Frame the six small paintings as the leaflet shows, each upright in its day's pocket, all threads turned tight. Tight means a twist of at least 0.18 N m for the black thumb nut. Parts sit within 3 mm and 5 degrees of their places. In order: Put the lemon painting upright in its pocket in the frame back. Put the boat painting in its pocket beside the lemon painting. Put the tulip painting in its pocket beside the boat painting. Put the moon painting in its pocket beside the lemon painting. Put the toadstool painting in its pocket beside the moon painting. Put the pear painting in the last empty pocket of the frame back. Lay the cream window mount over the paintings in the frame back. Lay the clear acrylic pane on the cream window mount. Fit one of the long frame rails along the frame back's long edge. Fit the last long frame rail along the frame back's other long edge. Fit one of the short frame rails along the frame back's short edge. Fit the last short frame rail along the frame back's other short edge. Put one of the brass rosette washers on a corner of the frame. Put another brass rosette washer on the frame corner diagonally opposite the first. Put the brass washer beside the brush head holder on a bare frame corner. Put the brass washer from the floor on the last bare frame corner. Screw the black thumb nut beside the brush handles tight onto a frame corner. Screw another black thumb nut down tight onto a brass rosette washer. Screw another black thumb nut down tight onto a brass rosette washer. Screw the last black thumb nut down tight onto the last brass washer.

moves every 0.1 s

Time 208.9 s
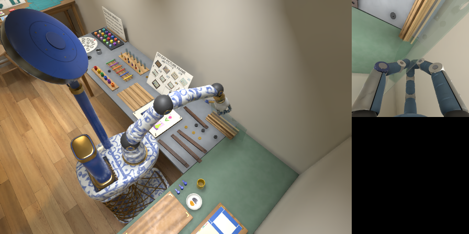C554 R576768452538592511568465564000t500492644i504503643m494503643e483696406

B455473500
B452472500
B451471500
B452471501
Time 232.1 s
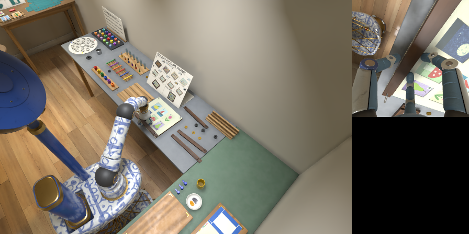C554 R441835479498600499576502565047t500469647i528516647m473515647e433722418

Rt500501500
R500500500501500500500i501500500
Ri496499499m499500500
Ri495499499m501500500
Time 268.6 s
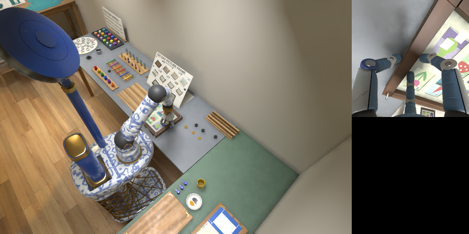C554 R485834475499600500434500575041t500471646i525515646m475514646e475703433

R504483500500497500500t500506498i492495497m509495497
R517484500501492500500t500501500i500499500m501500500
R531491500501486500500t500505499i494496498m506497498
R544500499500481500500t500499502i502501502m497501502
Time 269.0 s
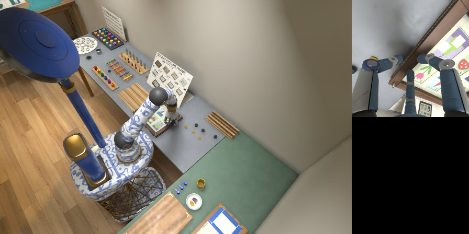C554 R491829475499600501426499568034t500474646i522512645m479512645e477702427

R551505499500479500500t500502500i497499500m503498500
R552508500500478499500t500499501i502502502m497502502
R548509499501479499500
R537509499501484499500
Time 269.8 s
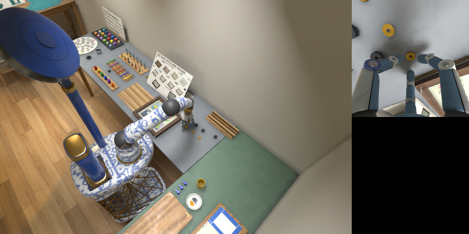C554 R519834475500600500405500532035t500474647i522513647m478513647e493717421

hold
R499508499
R499515499
R499517499
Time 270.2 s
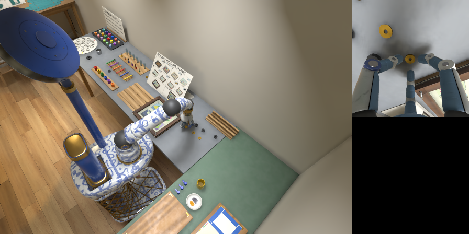C554 R519838474500600500405500532035t500474647i522513647m478513647e493718422

R500513500
R499508500
hold
R500500499
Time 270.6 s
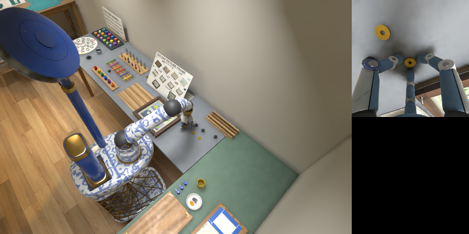C554 R519841475500600500405500532035t500474647i522513647m478513647e494720423

Rt500503500i497499500m503498500
Rt500505500i496498500m505497500
Rt500505500
Rt500505500i496497500m505497500
Rt500505500i496497500m505497500
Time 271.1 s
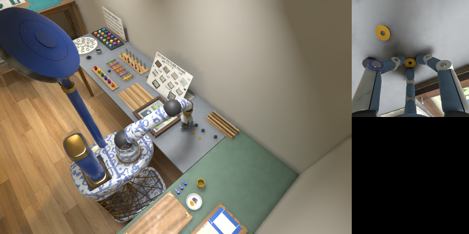C554 R519841474500600500405500532025t500480647i518511647m482511647e494720423

Rt500505500i496497500m505497500
Rt500505500i495497500m505497500
Rt500505500i495498500m505497500
Rt500503498i495498497m505497497
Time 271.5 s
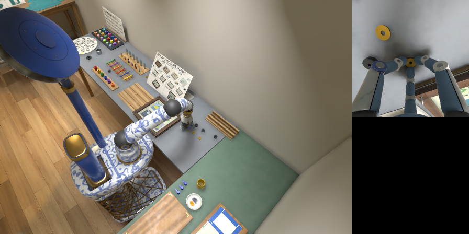C554 R519840474500600500405500532016t500485647i515508648m486508648e494720423

R500501500t500505497i492496496m508495495
Rm508495495
Rt500504498
Rt500503499i494497497m507497497
Rt500504498i493496496m508496496
Rt500505498i492495495m509495495
R500500500i490495495m511495495
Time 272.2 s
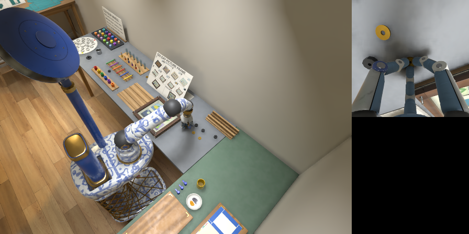C554 R519840474500600500405500532010t500488645i512507645m488506645e494720423

R500492500t500506497i489494494m512494494
R500481500t500507496i488494493m513494493
R499467502t500508496i487493493m513493492
R497460506t500509496i486493492m514493492
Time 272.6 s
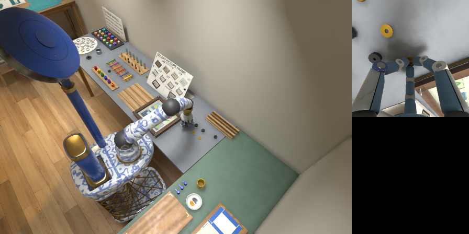C554 R519833475500600500405500532009t500488645i512506646m489506646e492716421

R493462514t500510495i485492491m515492491
R489470521t500511494i484492490m516492490
R484481530i483492489m517491489
R481491535t500512493i482491488m518490488
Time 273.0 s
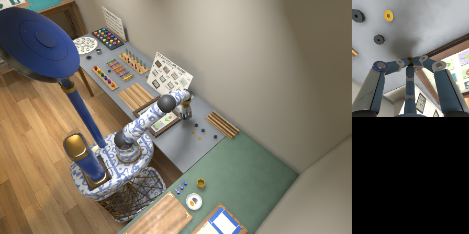C554 R514820483500600500405500533009t500488645i512506646m489506646e487710423

R482497532t500513493i481490488
R486499524t500514492i480490487m520489487
R492501514t500515492i479489486m520489486
R497503506
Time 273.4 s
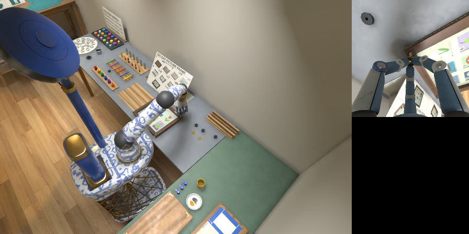C554 R509819493500600500405500532009t500488645i512506646m489506646e485712430

hold
hold
hold
hold
R500501500
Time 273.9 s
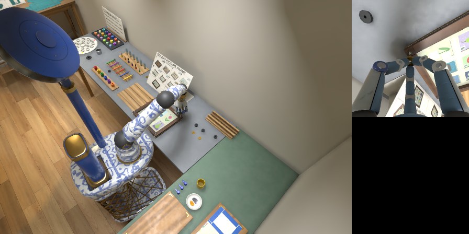C554 R508820494500600500405500532009t500488645i513506646m489506646e485712431

R500503500
R500505500
R500506500
R500506499
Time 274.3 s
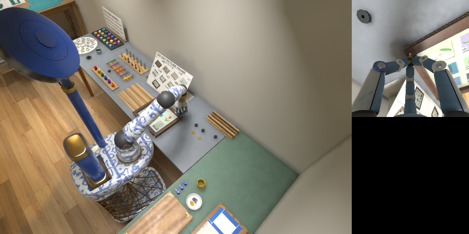C554 R508822494500600500405500532009t500488645i513506646m489506646e486713431

R500505499
R500505500
R500506500
R500506500
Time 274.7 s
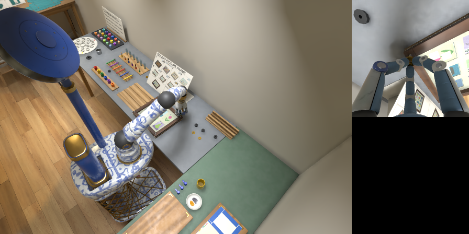C554 R509825494500600500405500533009t500488645i513506646m489506646e486714432

R499505500
R499505500
R500506500
R500506500
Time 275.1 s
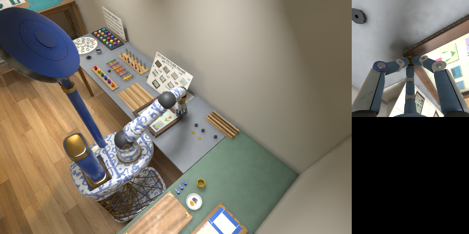C554 R508827494500600500405500532009t500488645i513506646m489506646e487715433

R500505500
R500505500
R500505499
R500506499
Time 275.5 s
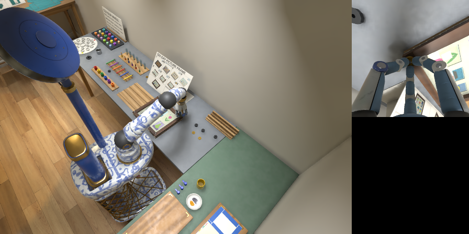C554 R508829494500600500405500532009t500488645i513506646m489506646e488717433

R500506500
R500506500
R500505500
R500504500
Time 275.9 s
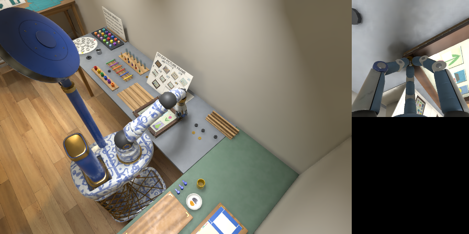C554 R508832494500600500405500532009t500488645i513506646m489506646e488718434

R500500500
hold
hold
hold
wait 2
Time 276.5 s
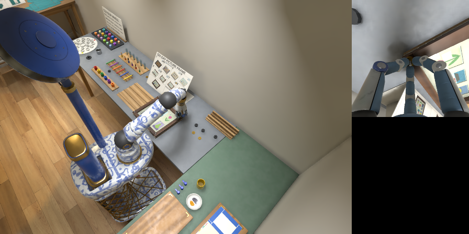C554 R508832494500600500405500532009t500488645i513506646m489506646e488718434

R500500500500501500500t500514492i480490487
R500500500500502500500t500506496i488495493m511494493
R500500500500502500500t500493500i502503499m497502499
Rt500486501i510507501m489507501
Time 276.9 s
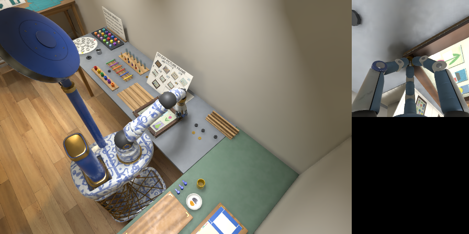C554 R508832494500600500406500534011t500486645i512506645m489506645e488718434

Rt500485502i511508501m487508501
Rt500490502m489507502
Rt500497501i504503501m495503501
R500493500m499501500
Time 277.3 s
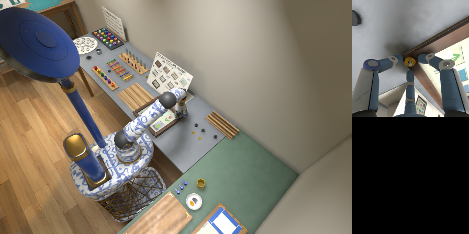C554 R508831494500600500406500535037t500473647i523513647m477513647e488718434

R500484500
R504481494500507500500
R511485486500518500500i500499500
R519493476500531501500
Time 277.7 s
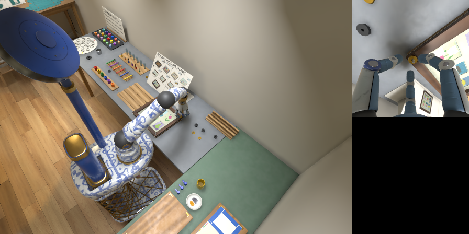C554 R511825490500600501413500550036t500474647i523513647m477513646e486713431

R526502467499541501500
R531510461499547500500
R532513460499549500500
R531514460499547500500
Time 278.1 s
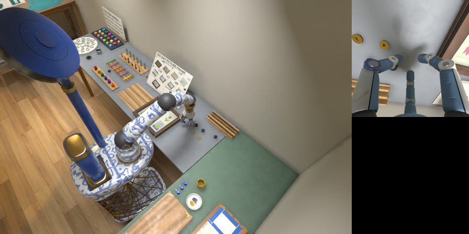C554 R522828476500600500456500590036t500474647i523513647m477513646e487712426

R529515463499544500500
R524513470500537500500
R517511477500528500500
R510507486500517499500
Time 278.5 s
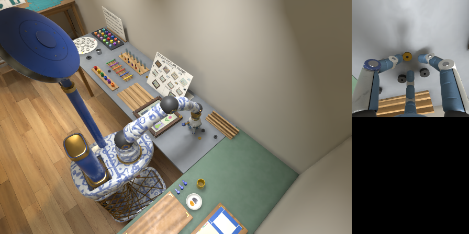C554 R533834462499600500512500599036t500474647i523513647m477513646e490714424

R504502495499507499500
hold
hold
R500501500
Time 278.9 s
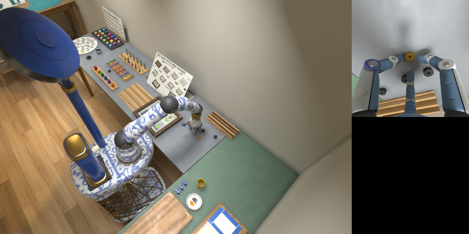C554 R533834462500600500515500599036t500474647i523513647m477513646e490715424

R500507499
R499514499
R499516499
R500513499
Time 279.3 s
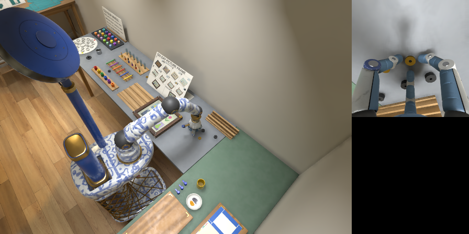C554 R533839462500600500515500599036t500474647i523513647m477513646e492717425

R500507500
hold
hold
Rt500504500i497499500m502499500
Rt500506500i495498500m504498500
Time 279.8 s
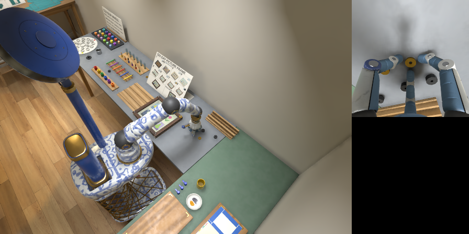C554 R533840461500600499515500599034t500475647i522512647m478513646e492718426

hold
Rt500506500i495498500m504498500
Rt500506500i495497500m504498500
Rt500506500i495497500m504498500
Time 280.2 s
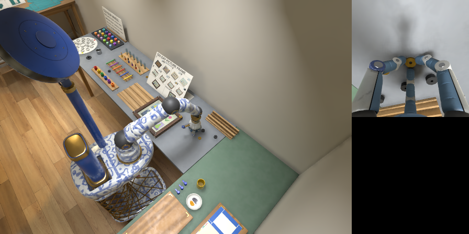C554 R533840461500600499515501599022t500482647i516510647m483510646e492718426

Rt500506499i495497499m504497500
Rt500506499i495497499m504497500
Rt500501499i500500499m502499500
Rt500506497i492495496m507496496
hold
